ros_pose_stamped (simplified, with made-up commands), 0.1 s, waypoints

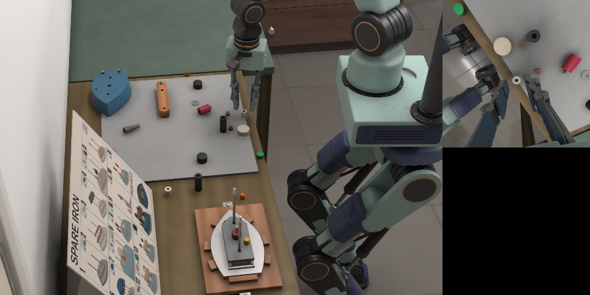R 340 -54 838, 0 0 -100, 98 -17 0, 30. Base. Camera 420 1418 1988, -1 -75 -66, -100 1 1
pose: {position: {x: 0.3403, y: -0.0540, z: 0.8380}, orientation: {x: -0.766, y: -0.643, z: 0.000, w: 0.001}}
gripper: {position: 0.0304}
base: {forward: 0.0000, left: 0.0000, turn_left: 0.000}

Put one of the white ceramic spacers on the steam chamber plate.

pose: {position: {x: 0.3400, y: -0.0527, z: 0.8158}, orientation: {x: -0.767, y: -0.642, z: -0.002, w: 0.002}}
base: {forward: 0.0001, left: 0.0000, turn_left: 0.000}
